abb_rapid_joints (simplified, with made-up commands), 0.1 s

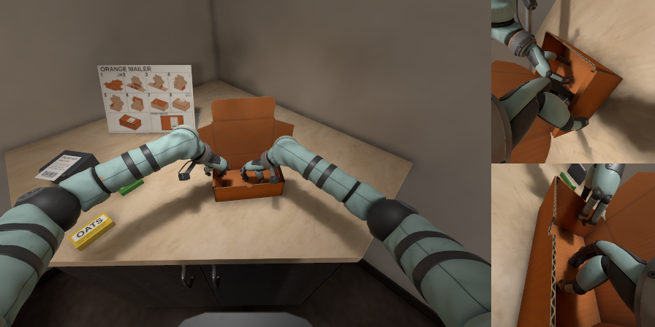R joints 57 25 -47 72 85 -70 0, 552 -26 15, 0 0 -100, 48 88 0, 35, tips 13 16 104, 18 63 105, 4 65 105. L joints 60 41 -54 87 88 -73 -16, 550 101 57, 31 21 -93, -16 97 17, 26, tips 13 -15 104, 18 -51 105, 3 -56 104. Torso joints 319. Base. Head 0 41. Camera 102 -1 542, 72 0 -70, 0 -100 0
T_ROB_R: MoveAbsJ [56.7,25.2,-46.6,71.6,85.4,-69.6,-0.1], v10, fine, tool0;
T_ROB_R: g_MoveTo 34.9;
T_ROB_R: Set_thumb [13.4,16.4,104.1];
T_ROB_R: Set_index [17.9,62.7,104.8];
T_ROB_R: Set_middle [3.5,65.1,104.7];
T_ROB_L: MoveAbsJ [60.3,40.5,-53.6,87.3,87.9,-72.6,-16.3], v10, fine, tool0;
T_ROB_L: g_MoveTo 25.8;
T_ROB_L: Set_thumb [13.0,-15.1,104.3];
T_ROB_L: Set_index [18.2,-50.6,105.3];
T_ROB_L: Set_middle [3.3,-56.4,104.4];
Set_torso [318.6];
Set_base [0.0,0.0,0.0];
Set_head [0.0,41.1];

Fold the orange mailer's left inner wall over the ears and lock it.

T_ROB_R: MoveAbsJ [56.3,24.7,-46.8,70.4,85.0,-68.8,-1.4], v50, fine, tool0;
T_ROB_R: g_MoveTo 42.0;
T_ROB_R: Set_thumb [12.4,12.6,104.5];
T_ROB_R: Set_index [17.9,66.3,104.8];
T_ROB_R: Set_middle [3.5,66.7,104.7];
T_ROB_L: MoveAbsJ [54.8,41.7,-50.2,89.0,83.5,-63.6,-23.1], v300, fine, tool0;
T_ROB_L: g_MoveTo 19.5;
T_ROB_L: Set_thumb [13.0,-18.6,103.8];
T_ROB_L: Set_index [17.5,-43.9,103.8];
T_ROB_L: Set_middle [3.3,-53.8,104.4];
Set_base [0.0,0.1,0.0];
